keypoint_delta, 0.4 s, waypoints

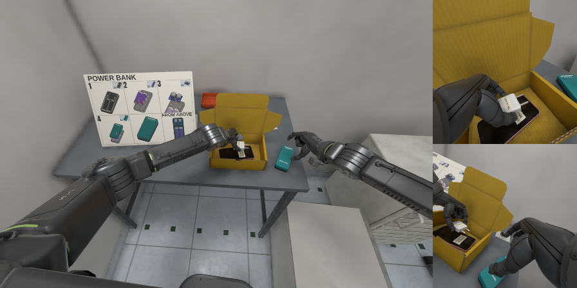R 256 501 395, -35 89 28, -4 -31 95, 41, tips 13 3 105, 13 76 105, 6 37 62, -8 34 56, -18 33 50. L 89 581 475, 50 87 -4, -7 0 -100, 20, tips 13 -16 105, 13 -60 106, 5 -38 54, -8 -36 48, -18 -35 43. Base. Head 7 50. Camera 1501, 0 77 64, 100 0 0

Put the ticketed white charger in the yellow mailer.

R499500500501501496501499505t500500500i500500500m500500500r500500500l500500499 L500548499501500517498500485t501490498i501510497m500501500r500500499l501501501 B500500499
